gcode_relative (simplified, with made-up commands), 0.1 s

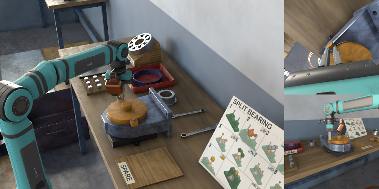R 544 172 131, 0 0 -100, 71 -71 0, 12. Camera -222 -1222 1054, 46 73 -50, 83 -56 -5

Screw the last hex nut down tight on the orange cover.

G91 G1 X-0.4 Y0.1 Z-0.2 A0.0 B0.0 C0.0 S27.1
